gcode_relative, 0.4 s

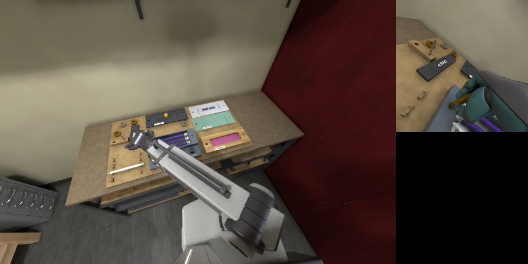R 511 441 938, 1 2 -100, 98 21 2, 9, tips 14 36 122, 24 59 122, 6 61 123, -8 28 64, -17 31 57. Base. Camera 27 166 1658, 60 -6 -80, -9 -100 0

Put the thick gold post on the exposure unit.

G91 G1 X0.0 Y0.0 Z0.0 A0.0 B0.0 C0.0 S13.1
M100 (thumb) -0.2 -4.7 1.0
M100 (index) 0.2 3.8 0.5
M100 (middle) 0.0 3.6 0.8
M100 (ring) 0.3 -0.1 -0.3
